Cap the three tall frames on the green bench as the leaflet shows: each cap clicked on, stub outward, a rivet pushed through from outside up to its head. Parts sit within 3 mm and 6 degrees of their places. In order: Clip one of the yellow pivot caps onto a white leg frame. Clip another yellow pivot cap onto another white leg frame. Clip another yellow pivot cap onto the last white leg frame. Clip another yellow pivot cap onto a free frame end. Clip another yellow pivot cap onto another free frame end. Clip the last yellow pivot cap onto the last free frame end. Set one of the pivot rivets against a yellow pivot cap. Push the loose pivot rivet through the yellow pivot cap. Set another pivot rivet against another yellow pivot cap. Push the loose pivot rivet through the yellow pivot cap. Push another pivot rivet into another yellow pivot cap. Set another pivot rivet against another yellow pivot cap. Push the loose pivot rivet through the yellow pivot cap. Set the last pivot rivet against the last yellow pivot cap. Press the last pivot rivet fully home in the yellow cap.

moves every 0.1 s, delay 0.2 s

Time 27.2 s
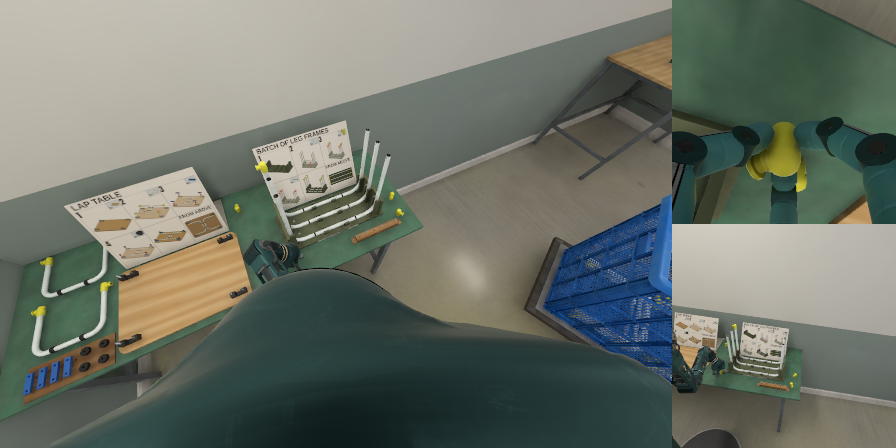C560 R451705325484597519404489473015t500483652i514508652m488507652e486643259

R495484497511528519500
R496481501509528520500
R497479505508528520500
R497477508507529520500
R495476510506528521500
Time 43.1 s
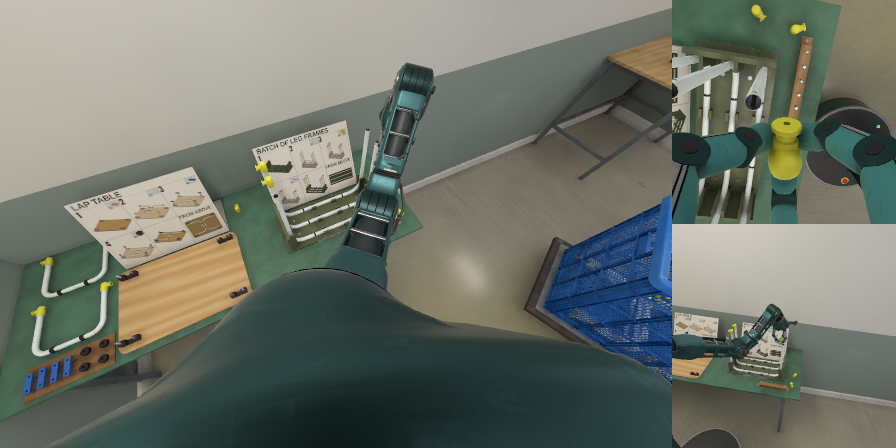C560 R542618390509600500507500400015t500485652i513508652m485509652e521595321

R499503504501501502500
hold
R500501500
hold
hold
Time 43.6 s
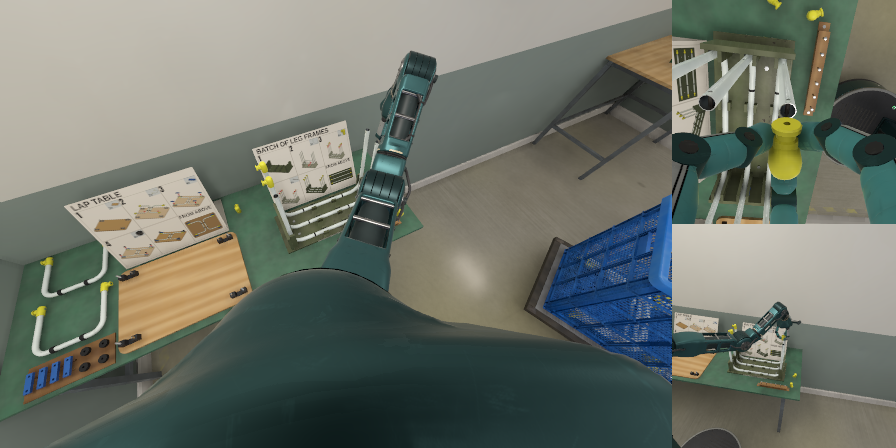C560 R540619395503600499504499400015t500485652i513508652m485509652e521592322

R503513500499504500500
R506524499498507501500
R505523499
R503512500t500519490i474486482m527485481
R501507500
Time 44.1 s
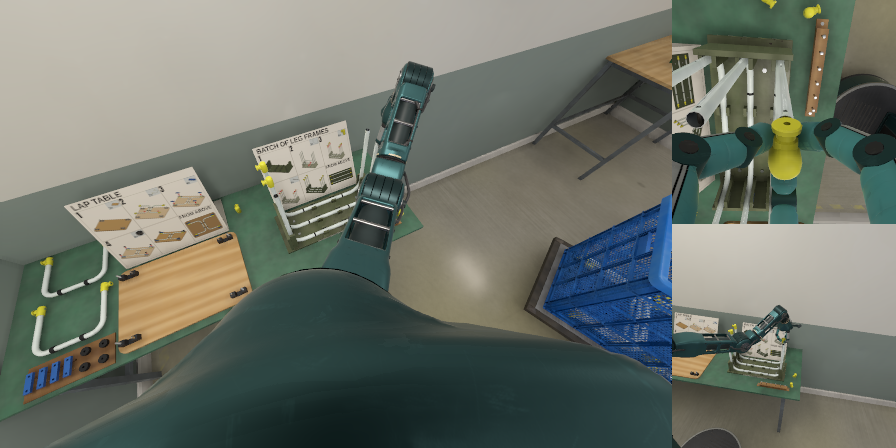C560 R542626394502600497498497400015t500485652i513508652m485509652e521594321

R500506500
R499506500
R499507500
hold
hold
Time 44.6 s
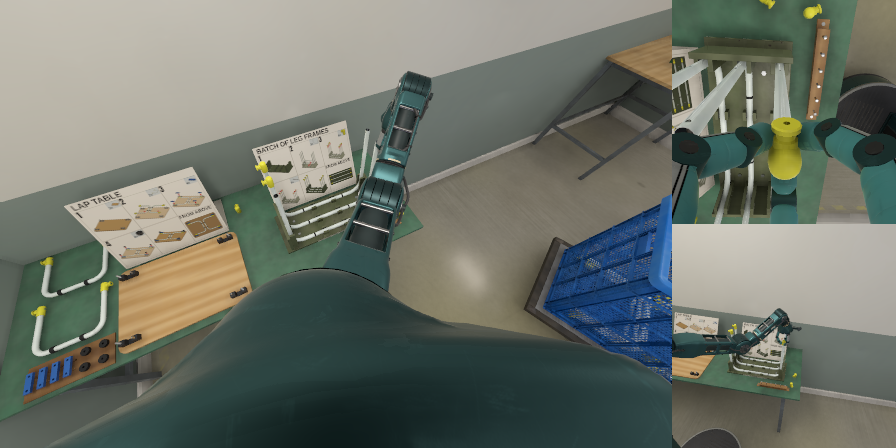C560 R542629395502600498498498400015t500485652i513508652m485509652e521596320

hold
R500505500
R500510500
R500513500
R500511500i474486483
R500510500
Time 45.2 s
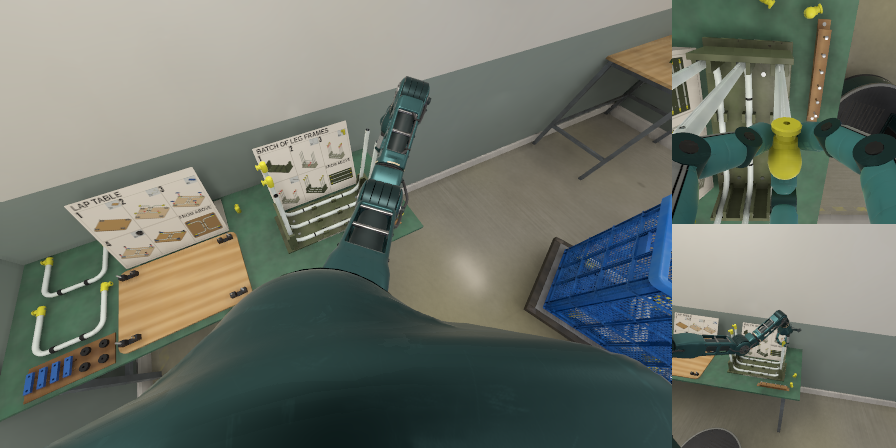C560 R542632395502600498498498400015t500485652i513508652m485509652e521597320

R500508500501501500500
R500509500
R500511499
R500511499
hold
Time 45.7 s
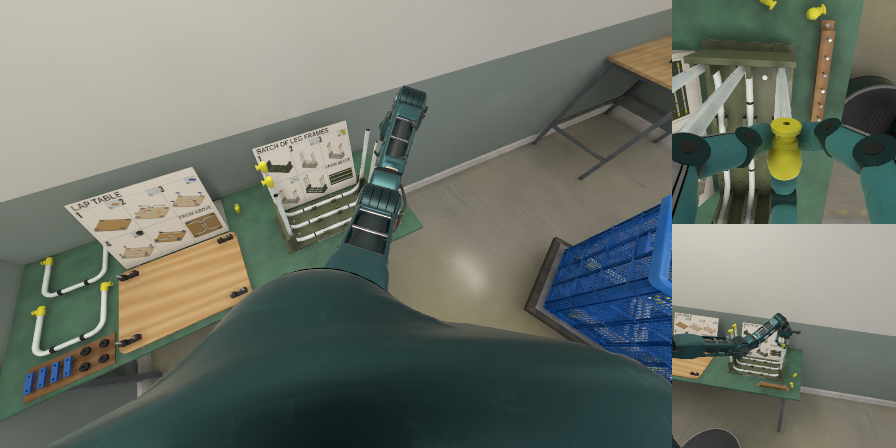C560 R542636395502600499497499400015t500485652i513508652m485509652e521599319

R499510500
hold
hold
R499504499t500514493i480489488m520488487
R499499499t500505498i493496497m507496497
R500499500t500499500i501500500m499500500
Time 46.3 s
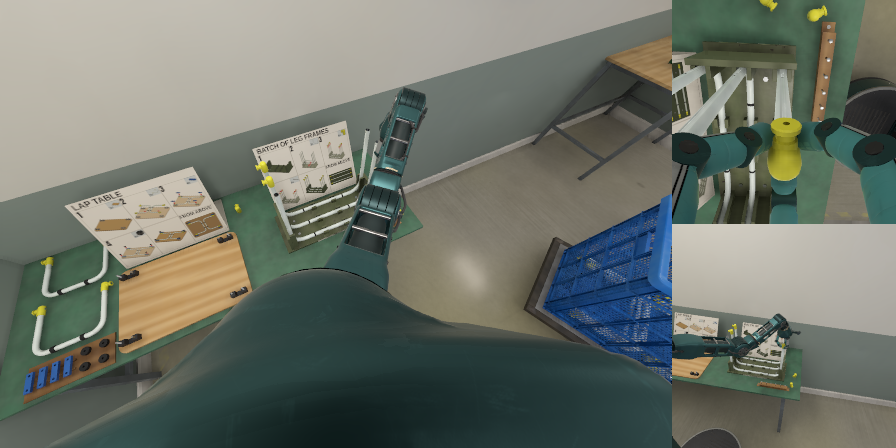C560 R542636395502600499497499400015t500485652i513508652m485509652e521599319

Rt500499500
Rt500498500i501501500m499500500
R500498499t500498500i502501500m499501500
R500493500t500494500i506503500m496502500
R500487501t500489500i510506500m491505500
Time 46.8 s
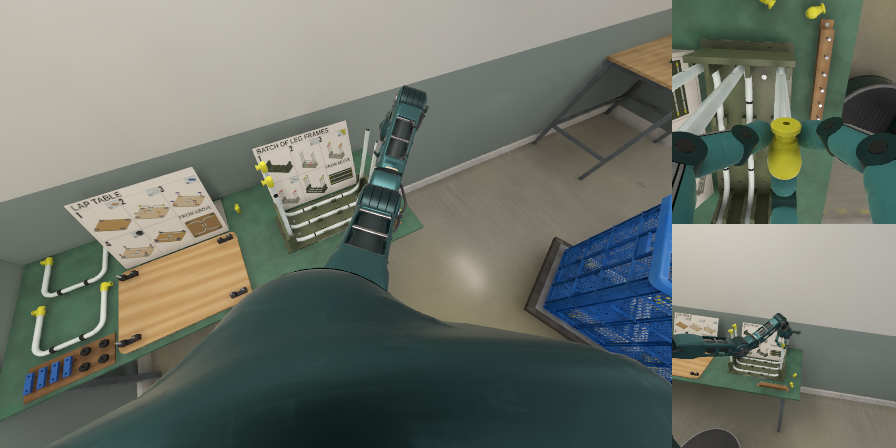C560 R542636395502600498497498400020t500482652i515509652m483510652e521599319

R500480501m493504500
R500474500500499500500
R504468499502498498500
R510463498505497496500
R519460496509494493500
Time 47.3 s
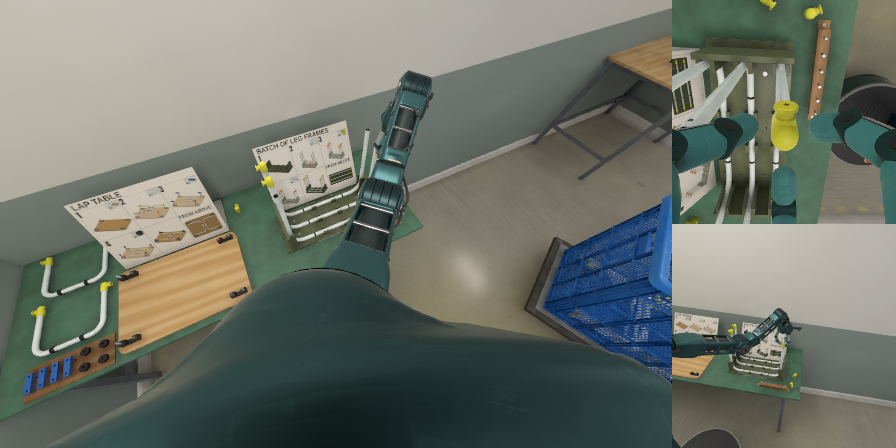C560 R543624395503600499499499400041t500471652i525515653m475515652e522595321

R528459493512492490500
R535460490514492488500
R537463488514492488500
R538464486514493488500
R537465486514493488500
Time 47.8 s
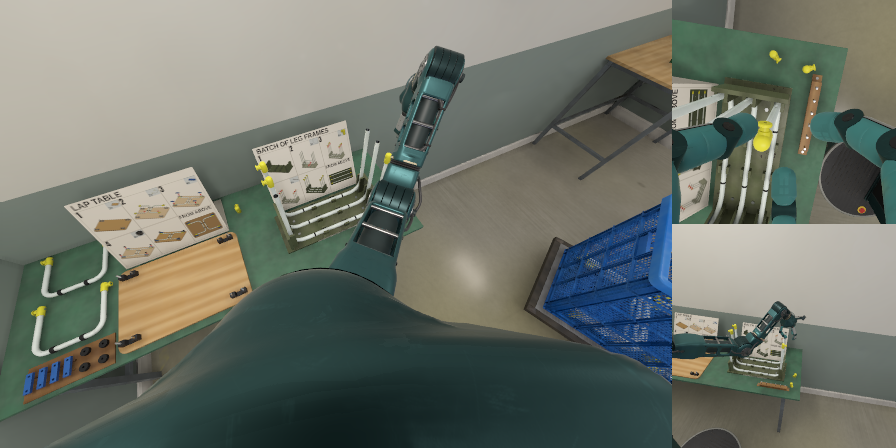C560 R558603391519596522513520403042t500471652i526515653m475515652e529596317

R533468486513494488500
R528473488511495489500
R521479490508496492500
R515485493506497494500
R509492496
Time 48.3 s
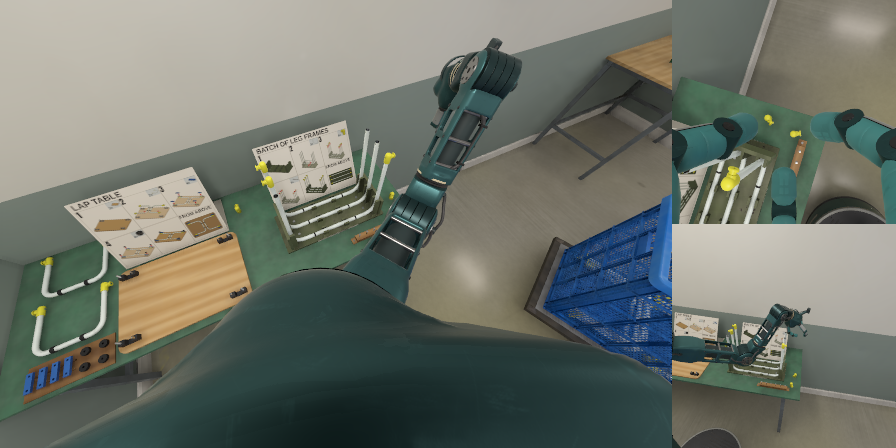C560 R574588386533584544528536411042t500471652i526515653m475515652e537598311

R503497499501500499500
hold
hold
hold
B500500505
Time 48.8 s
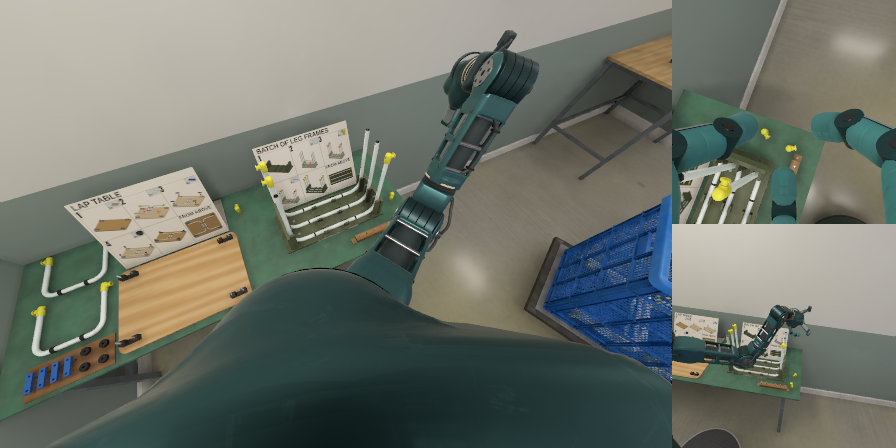C560 R577585385535581548531538413042t500471652i526515653m475515652e540598309

B500500513
B500500524
B500500533
R498500501 B500500543
B500500551
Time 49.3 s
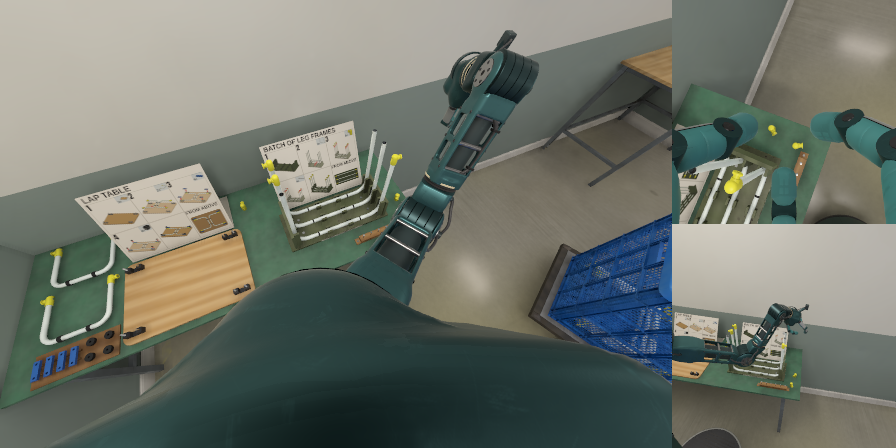C560 R577585385535581548531538413042t500471652i526515653m475515652e539598309

B500500559
R499500500 B500500565
B500500571
R498500500 B500500576
B500500580
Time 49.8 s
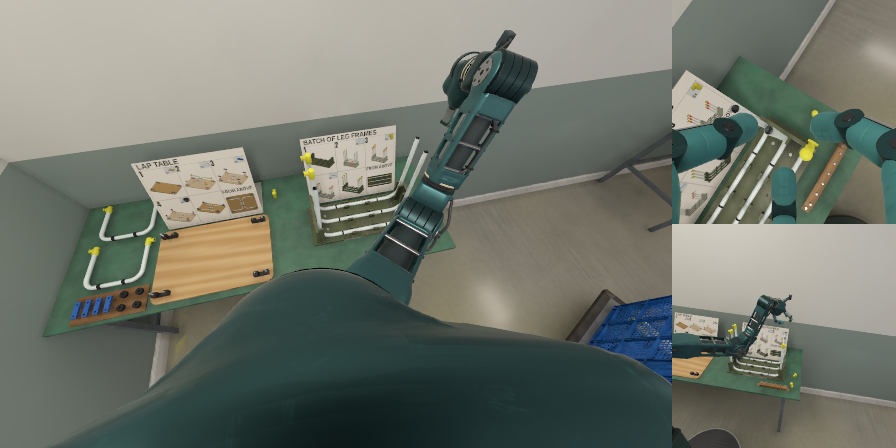C560 R576585385535581547530538413042t500471652i526515653m475515652e539598310

R499500500500499500500 B500500582
B500500584
B500500585
B500500584
B500500582
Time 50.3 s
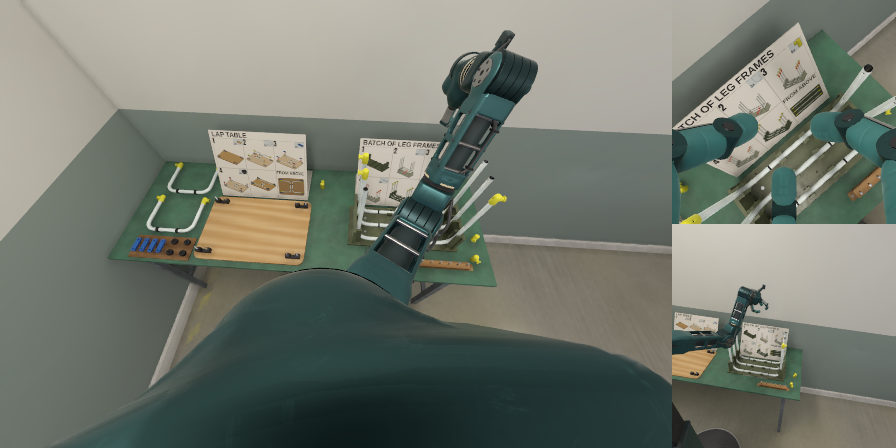C560 R576585385535581548531538413042t500471652i526515653m475515652e539598309

B500500579
B500500575
B500500569
B500500562
B500500555
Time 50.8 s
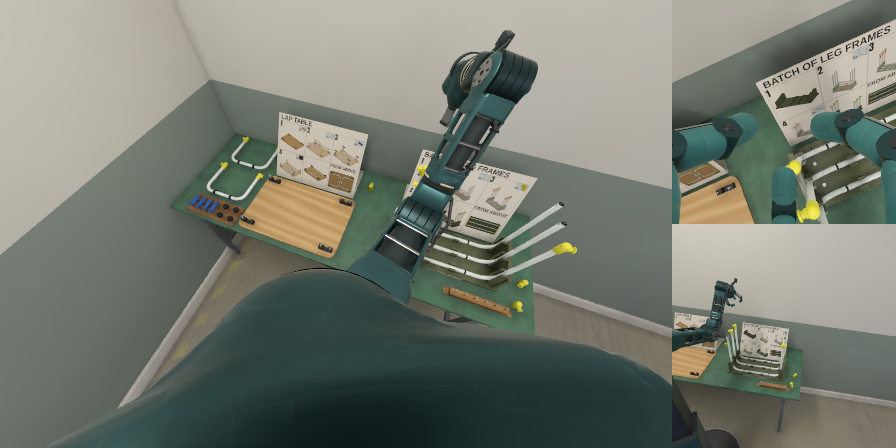C560 R576585385535581548531538413042t500471652i526515653m475515652e540598309

R501500499 B500500547
B500500538
B500500529
R501500500 B500500519
B500500510
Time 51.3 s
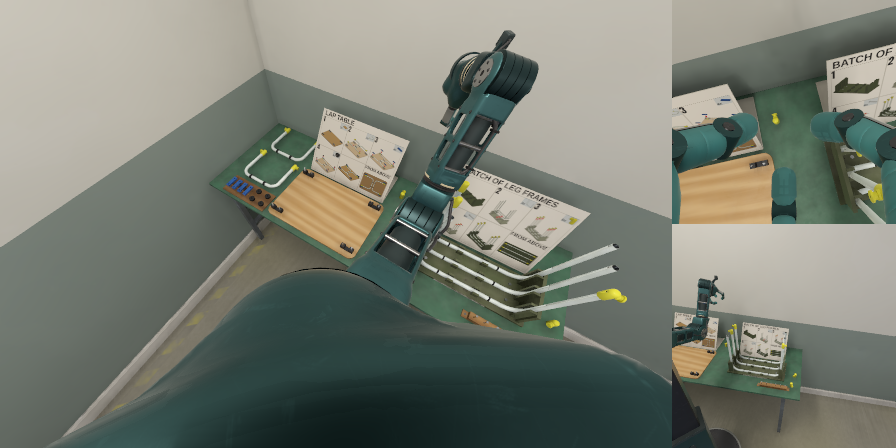C560 R576585385535581548531538413042t500471652i526515653m475515652e540598309

R502500499
hold
R501500499500501500500
hold
hold
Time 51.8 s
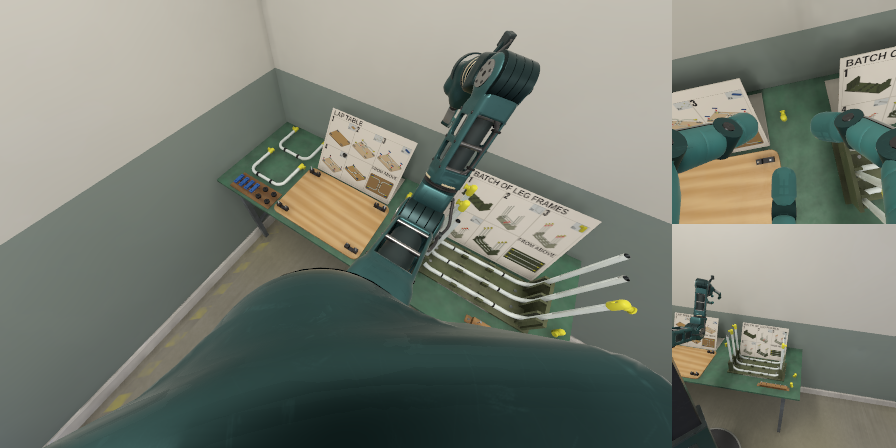C560 R577585384535581548531538413042t500471652i526515653m475515652e540598309

hold
B505500493
B513500483
B521499470
R501502503 B529499460
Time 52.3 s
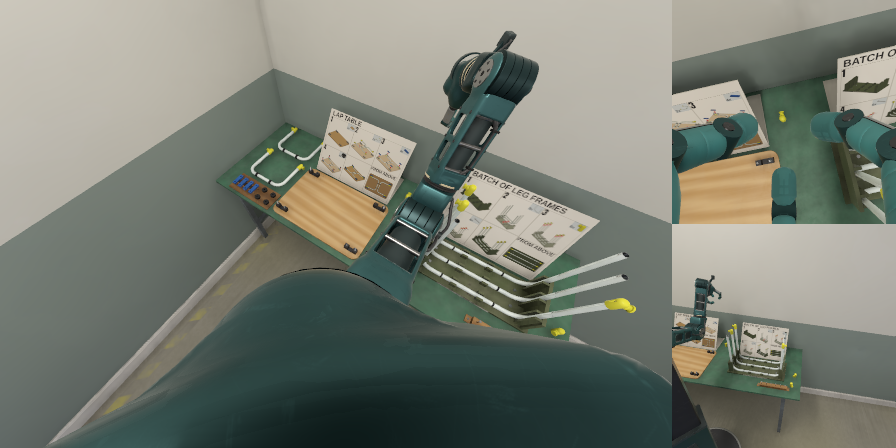C560 R577585385535581548530538413042t500471652i526515653m475515652e540599311

B536498450
B542498442
R501501501 B547497434
R502500500 B552497428
B555496423
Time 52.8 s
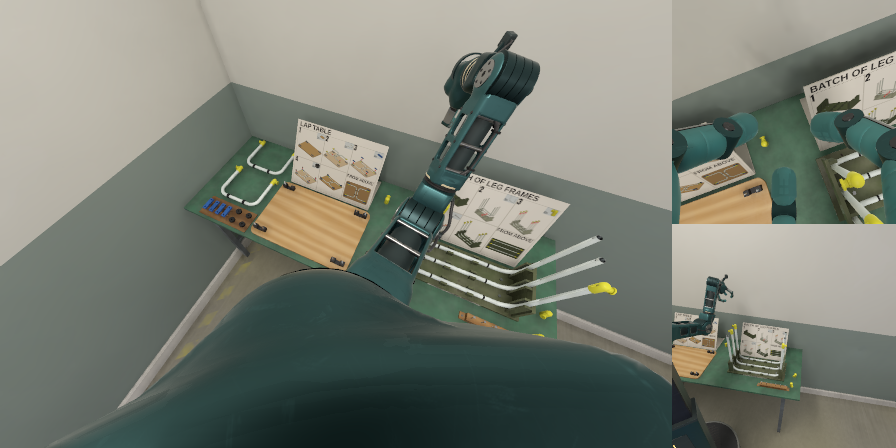C560 R577585384535581547530538413042t500471652i526515653m475515652e540599310

B558496420
B560496418
B559496419
B557496420
B555496423
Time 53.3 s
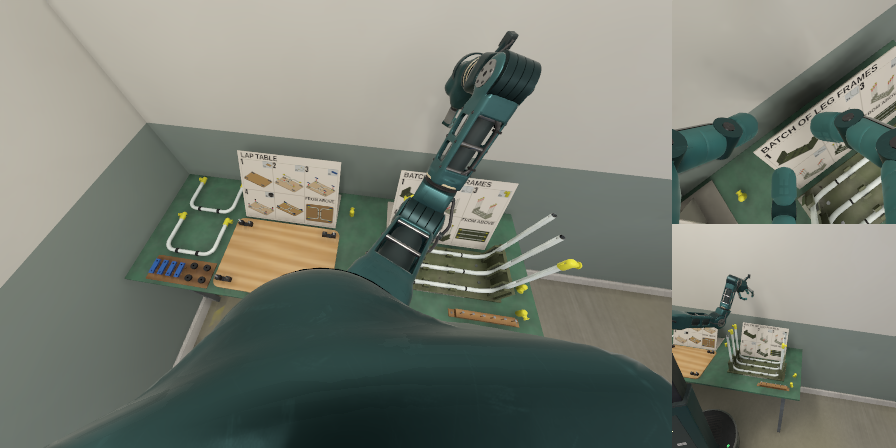C560 R578585384535581547530538413042t500471652i526515653m475515652e541598309

B552496428
B547497435
B542497443
B536498451
R499499499 B529498461
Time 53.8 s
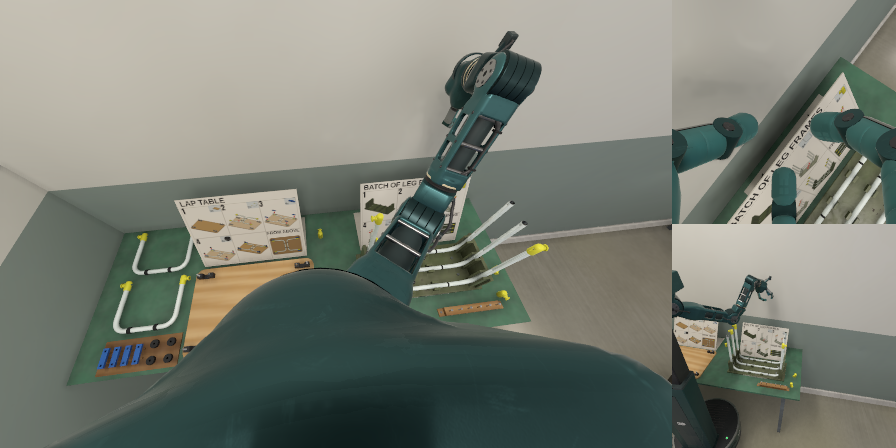C560 R578586384535581547530538413042t500471652i526515653m475515652e539598307

B521499473
B513499483
R498499498
hold
hold
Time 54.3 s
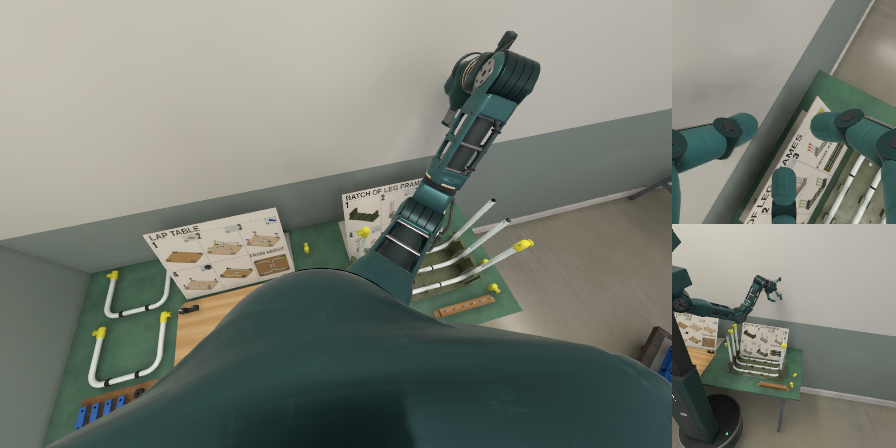C560 R577586384535581547530538413042t500471652i526515653m475515652e540598309

hold
hold
hold
hold
hold
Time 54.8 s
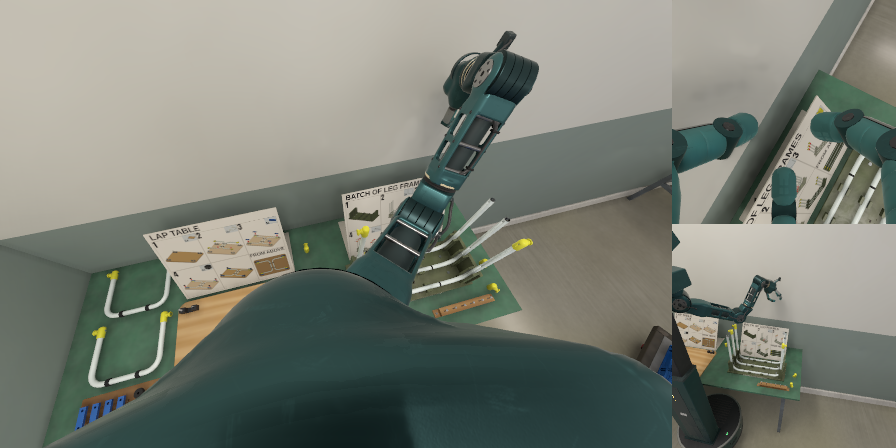C560 R577585384535581547530538413042t500471652i526515653m475515652e540599309

R499499499 B500500500
R493499497497503497500
R485499494494507494500
R473500489491511491500
R462501484490513491500
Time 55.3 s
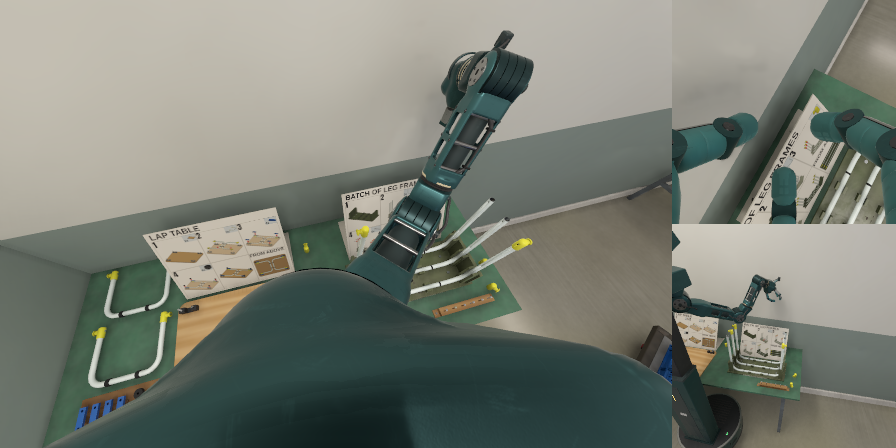C560 R574585383540581543528533410042t500471652i526515653m475515652e536599311

R450503479491513491500
R442506476492512492500
R438512477493508494500
R437517480494503496500
R439524483494496497500
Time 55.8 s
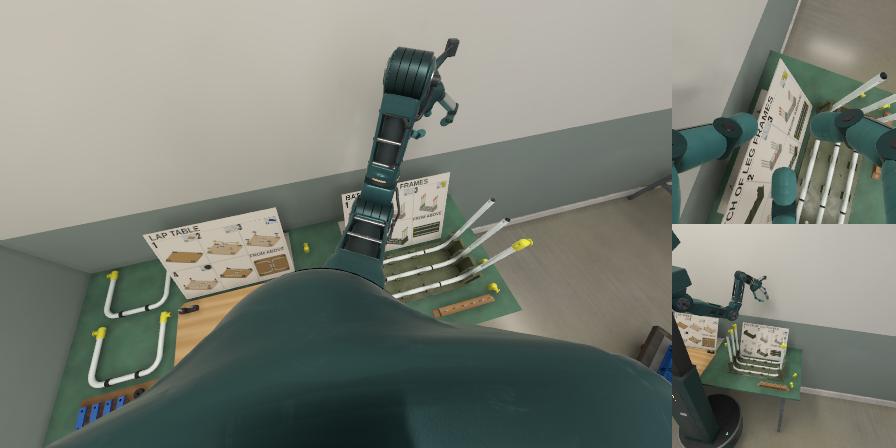C560 R550588372558578522513517402042t500471652i526515653m475515652e512606316

R442529486494490497500
R448536490493485498500
R453540493493481500500
R460543494493478503500
R465545495493477505500
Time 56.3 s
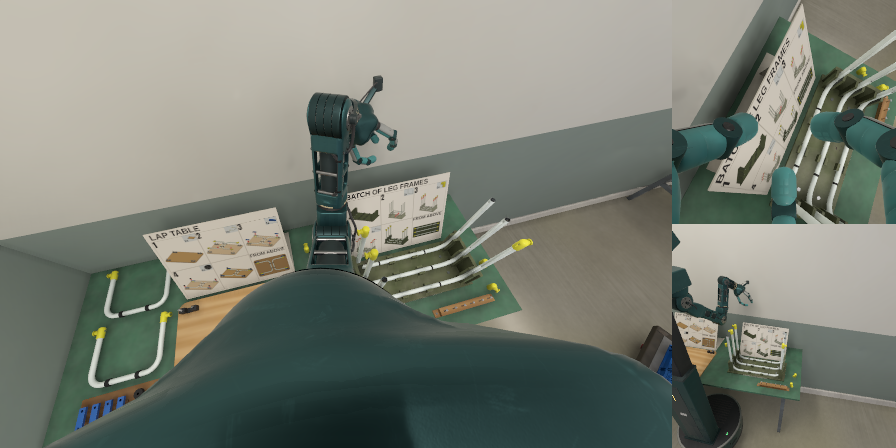C560 R523602366559577524529507405042t500471652i526515653m475515652e496617310

R469547494492477507500
R471546492492477509500
R472546489492477510500
R472546487492477510500
R472546485491478510500
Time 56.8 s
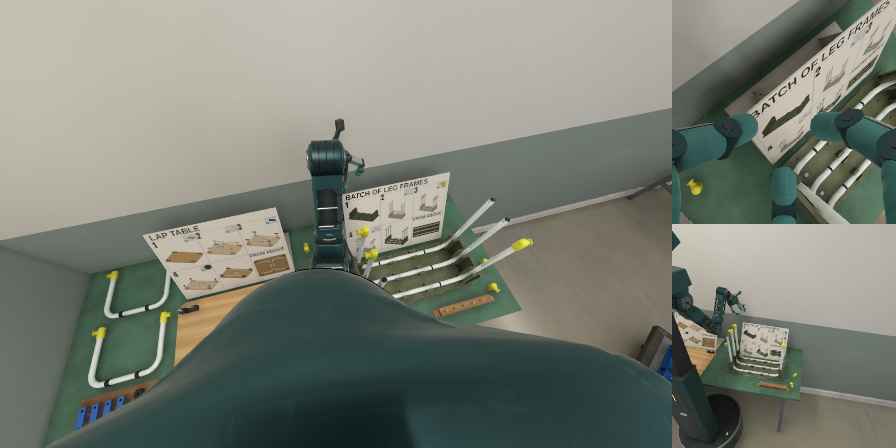C560 R503628361535587533568501427042t500471652i526515653m475515652e496632291

R472547483491479508500
R472549482491479506500
R473551483492480504500
R475554485492482502500
R478558488492484501500
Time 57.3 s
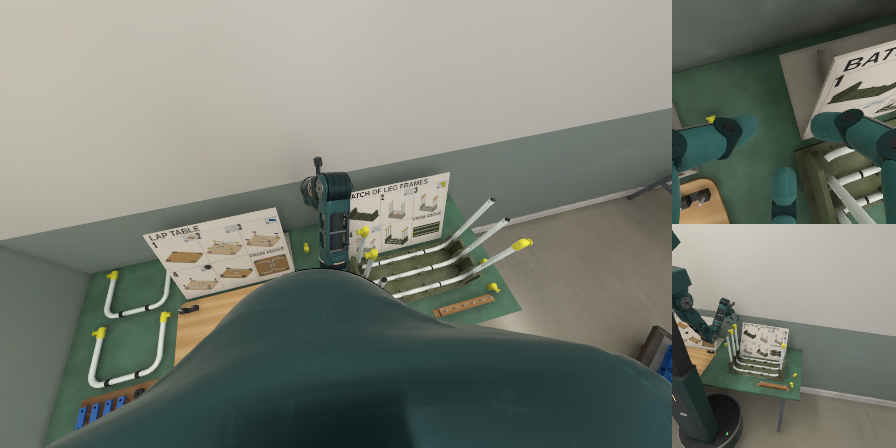C560 R488654353513595528590501457042t500471652i526515653m475515652e497639276

R482561492491488501500
R486563495491493502500
R488564496491498507500
R489561495491501512500
R489548494492503516500
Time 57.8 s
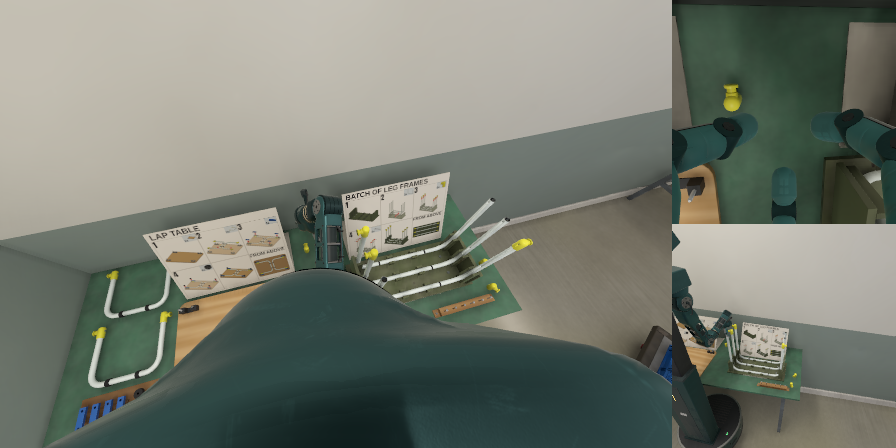C560 R478686348504599513597499475042t500471652i526515653m475515652e496641270

R488533494494504519500
R490520495496504518500
R492511497497503514500
R495505499498502508500
R498502499499501504500
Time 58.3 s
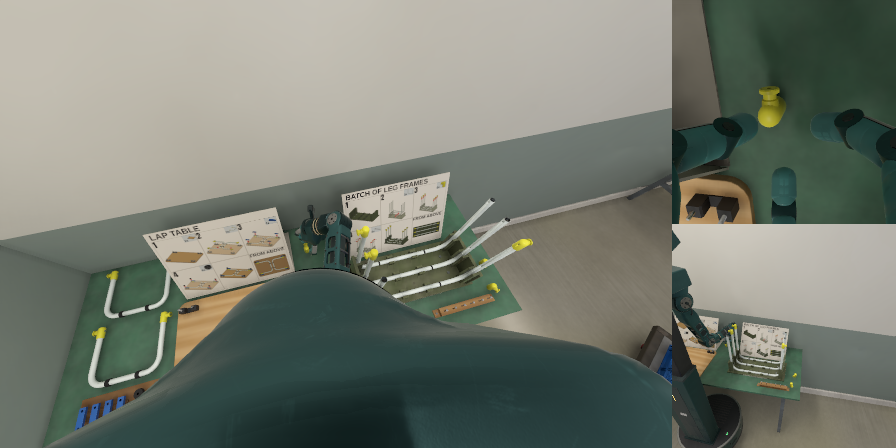C560 R472703345476597503592524468042t500471652i526515653m475515652e498640272

hold
R500500500
hold
hold
R495505500499505500500
R490511500498509500500
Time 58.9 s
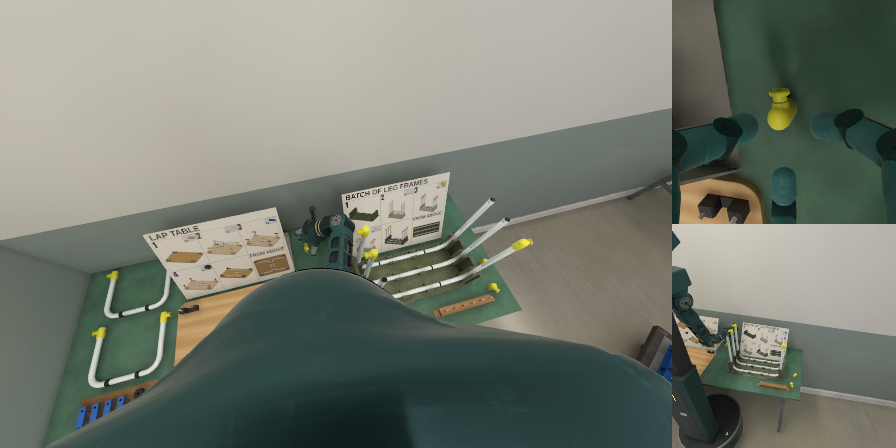C560 R471704344472596502591527467042t500471652i526515653m475515652e498640273

R489518500498507500500
R492521500
R496521501
R499519501
R500514500
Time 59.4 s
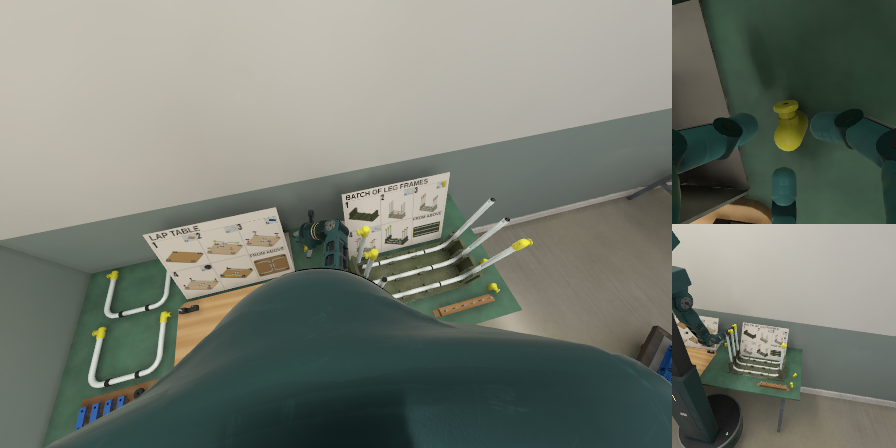C560 R467712345473596502587526459042t500471652i526515653m475515652e497640274

R500509499
hold
hold
hold
Rt500505500i496497500m504498500
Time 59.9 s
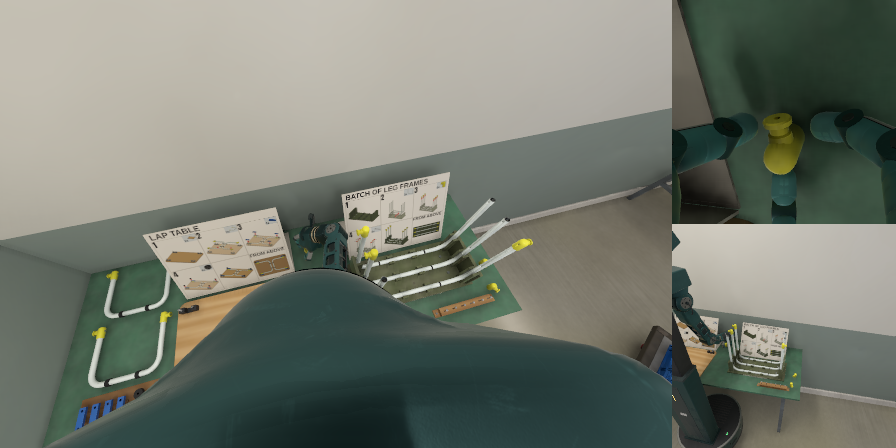C560 R467717345473596503587526459042t500471652i526515653m475515652e497639275

hold
Rt500505500i496497500m504497500
Rt500505500i495497500m504497500
Rt500505500m504497500
Rt500505500i495497500m504497500
Rt500505500i495497500m505497500
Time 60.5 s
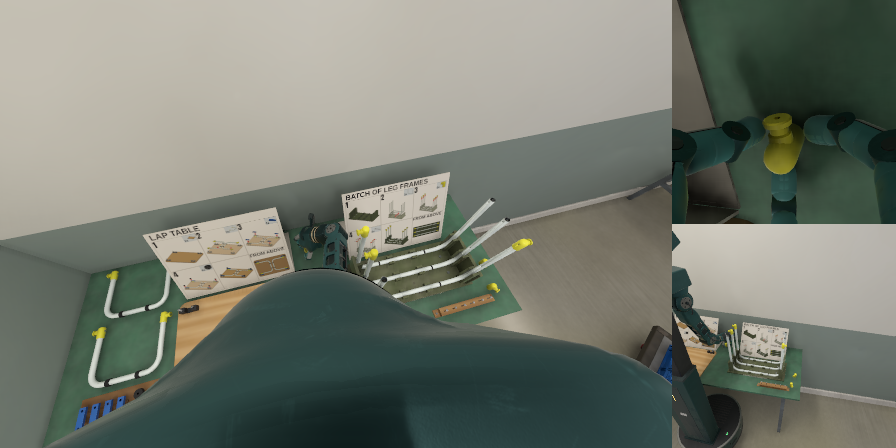C560 R467717345473596503587526459028t500478652i520511653m480512653e497639275

Rt500505500i495497500m505497500
Rt500501500i499499500m501499500
Rt500507496i489494494m510494494
R500501500t500515492i479488487m520489487
Rt500520489i473484481m526485482
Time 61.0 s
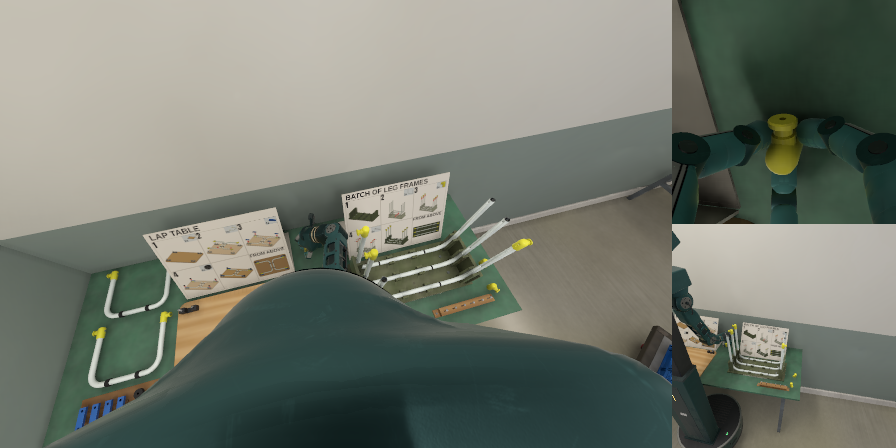C560 R467716345473596503587526459020t500483653i516509653m484509653e497639275

Rt500518490
Rm524486484
R500497500
R501493500
R502487500
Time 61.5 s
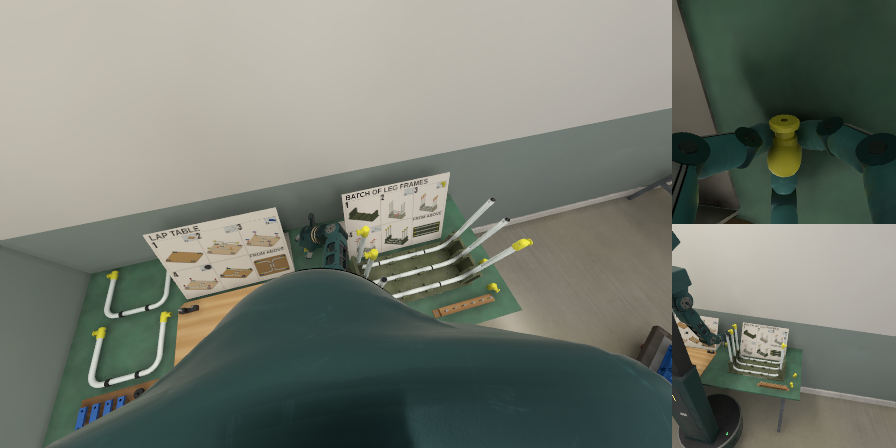C560 R467717345473596502587526459015t500485651i515509652m486508651e497639275

R503481499
R506478499501502496500
R510478500503505488500
R512474503507508481500
R513465509512512478500
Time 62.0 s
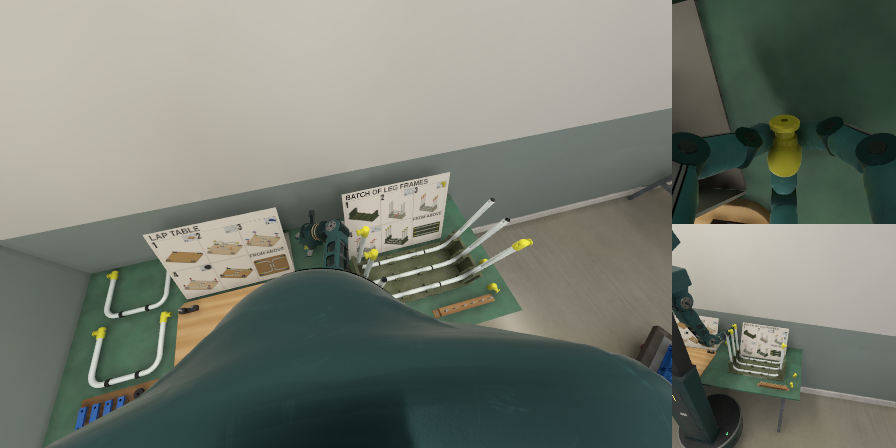C560 R469709344475597503587524458015t500486651i515509652m486508651e497641271

R511452514516514481500
R506440517517514486500
R502433518516511492500
R498429517512509498500
R496427514509506502500
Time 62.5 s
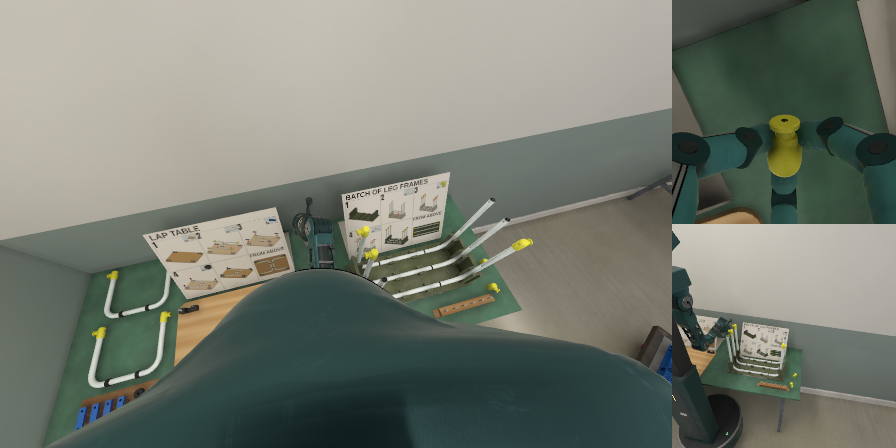C560 R475684351511595529581509442015t500486651i515509652m486508651e494643261

R494426510505504504500
R495426507502501506500
R496425505501499507500m524487484
R500424503500497507500m524487484
R503424502501496506500m525488484
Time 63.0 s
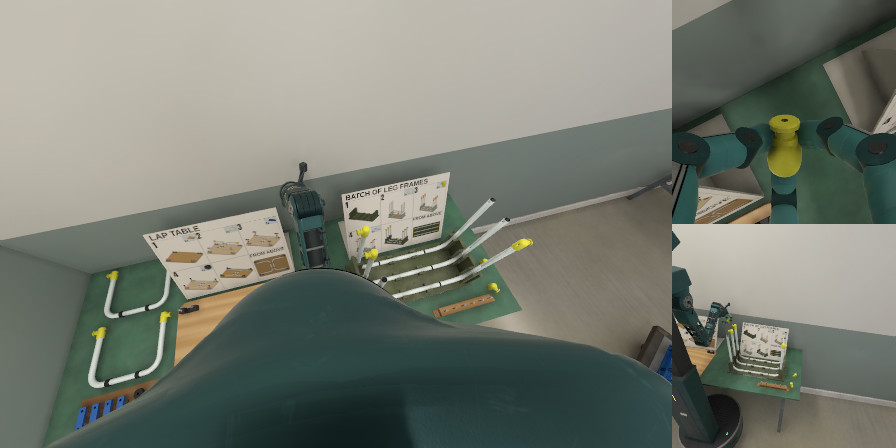C560 R473646357507592539575521437015t500486651i515509652m486508651e491639277

R507425504502496506500m525488484
R511426507503498507500i473485481m525488484
R519428510504500508500i473485481m525488484
R530433512504503509500i473485481m525488484
R545446511502506509500i473485481m525488484
